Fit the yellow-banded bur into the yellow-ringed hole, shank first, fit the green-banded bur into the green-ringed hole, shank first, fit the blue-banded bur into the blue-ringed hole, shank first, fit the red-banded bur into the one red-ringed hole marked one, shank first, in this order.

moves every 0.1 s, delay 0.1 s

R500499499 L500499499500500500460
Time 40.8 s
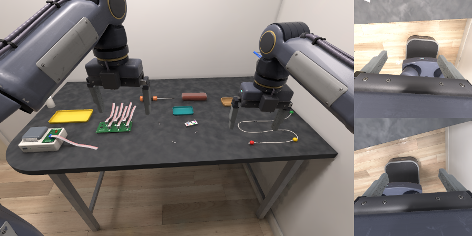C538 R554582340500600500600500493110e575540266 L467566338500600500600500493110e436539274

L501501501501500500460
L504503504502499500460
L507507509502498500460
L510510514503498500460
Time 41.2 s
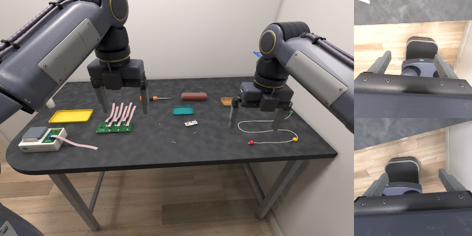C538 R554582340500600500600500493110e575540266 L468567340500600502600500494086e436539274

L512514519505497500460
L515516522507496500460
L519520527508496500460
L523523532509495500474
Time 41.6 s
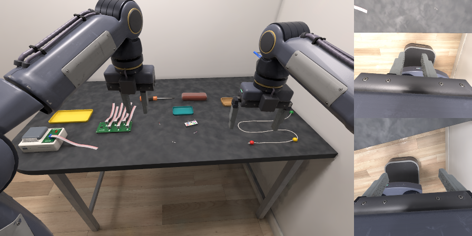C538 R554582340500600500600500493110e575540267 L474573349500600509600500499028e438540277

L525526536510494500500
L526528539510494500500
L526529540511494500500
L527529539511494501500
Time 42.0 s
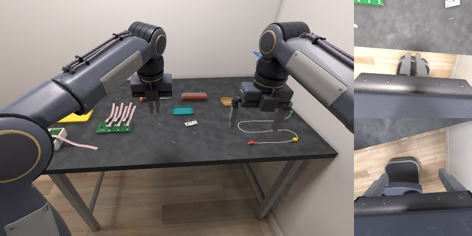C538 R554582340500600500600500493110e575540266 L484585364498598522600500507009e444541284

L526528538511494501500
L526529539511494501500
L525528539511494501500
L527529539511494501500
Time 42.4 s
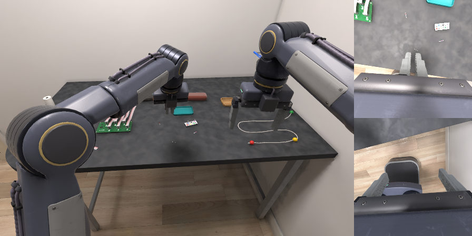C538 R554582340500600500600500493110e575540266 L495597380494593535599500516009e454546293

L526530539510494502500
L525530538510494502500
L525530538510494502500
L523528535510495502500
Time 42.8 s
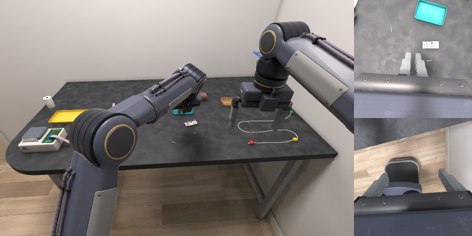C538 R554582340500600500600500493110e575540266 L506610397488587547597500525009e468555303

L520526531509495502500
L517522525507496502500
L514519520506497502500
L511517516505498501500
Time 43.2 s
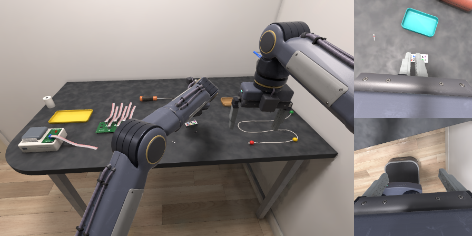C538 R554582340500600500600500493110e574540266 L515621409482581555595500531009e481567311

L506513511504498501500
L503509506
L501505502
L500502500
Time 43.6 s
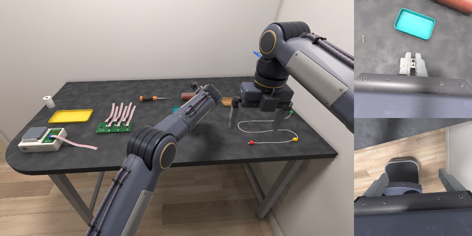C538 R554582340500600500600500493110e574540266 L517626413479579558594500533009e486575314

hold
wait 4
L498498499
hold
hold
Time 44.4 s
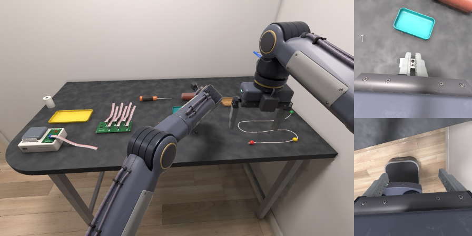C538 R554582340500600500600500493110e574540266 L517627414479579558594500533009e486576314

L499499498
hold
L499499498
L496501496
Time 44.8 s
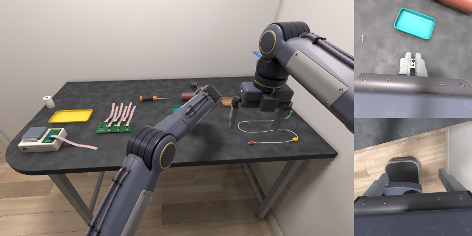C538 R554582340500600500600500493110e574540266 L517626413479579558594500533009e486575314

L493503493
L490505490
L490508489500499500500
L491507491
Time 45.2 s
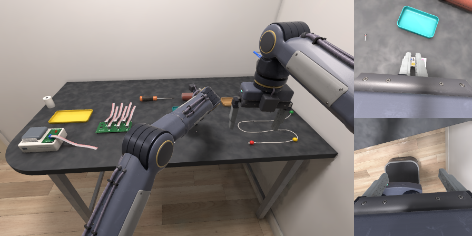C538 R554582340500600500600500493110e574540266 L515628411479579558594500533009e484571312

L494505494
hold
hold
hold
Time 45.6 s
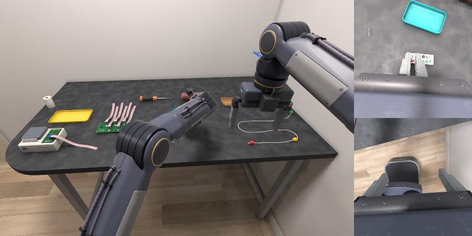C538 R554582340500600500600500493110e574540266 L513631409479579558594500534009e483568311

hold
L499502499
L499504499
L499505499
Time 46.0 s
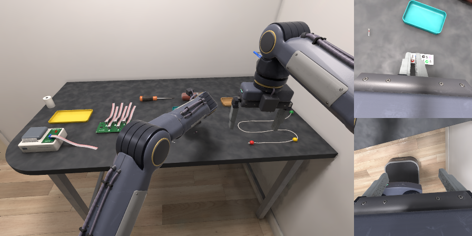C538 R554582340500600500600500493110e574540266 L513631409479579558594500534009e483568311

L499504499
L499503499
L500502499
hold
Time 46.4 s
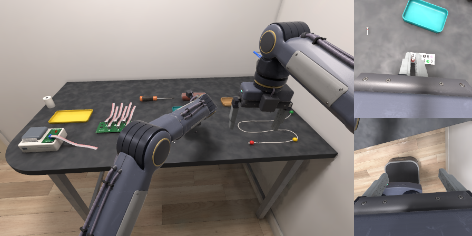C538 R554582340500600500600500493110e574540266 L512633409479579558594500534009e483569311

hold
L499499500500501500491
hold
hold
hold
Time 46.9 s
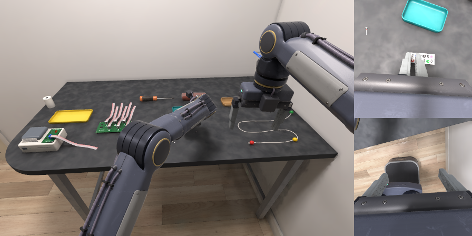C538 R554582340500600500600500493110e574540266 L513633409479579558594501533009e483569311

hold
hold
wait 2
L499497499
L499495499
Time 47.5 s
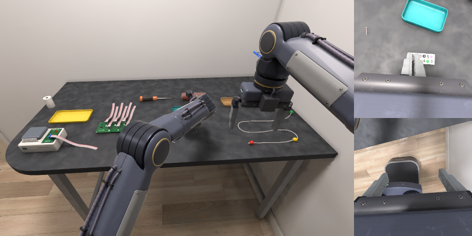C538 R554582340500600500600500493110e574540266 L513633409479579558594501533004e483569311

L499492499
L500491499
L505492501
L510495503
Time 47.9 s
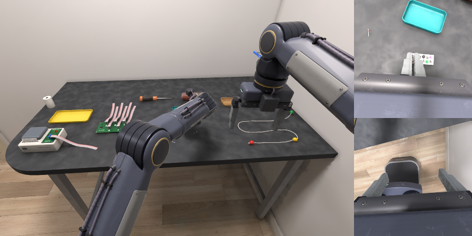C538 R554582340500600500600500493110e574540266 L513631409479579558594501533004e483568311

L510500503
L507502502
L503501500
hold
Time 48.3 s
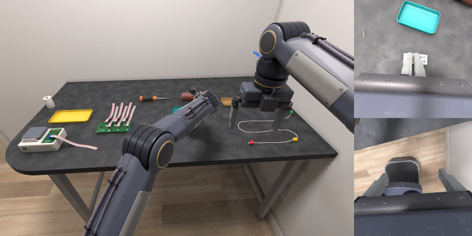C538 R554582340500600500600500493110e574540266 L516630410479579558594501533004e485572312

hold
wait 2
L499500499
hold
L499501499
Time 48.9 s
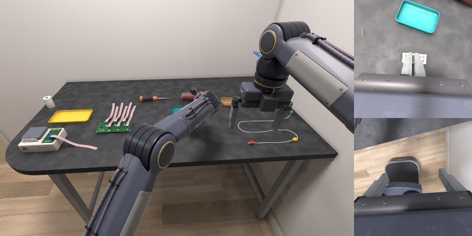C538 R554582340500600500600500493110e574540266 L517631410479579558594501533004e485572312

L499502499
L499502500
L499502500
L499502499
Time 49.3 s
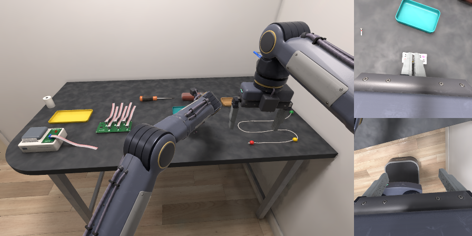C538 R554582340500600500600500493110e574540266 L517632410479579558594501533004e486572312

L499503499
L499502499
L499502499
L500501499
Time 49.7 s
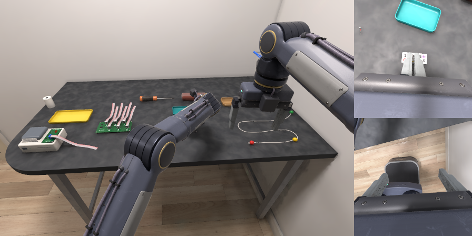C538 R554582340500600500600500493110e574540266 L517633410479579558594501533004e486573312

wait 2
L499500499
hold
L499500499500500499510
L499500499500499499505
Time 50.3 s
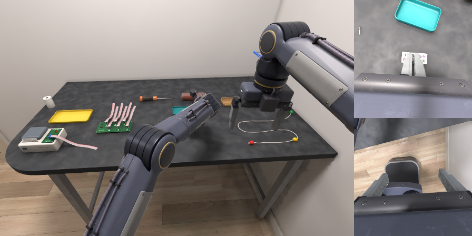C538 R554582340500600500600500493110e574540266 L517633410479579558594501533004e486573312

L499499499
L499497499
L499494499
L500492499
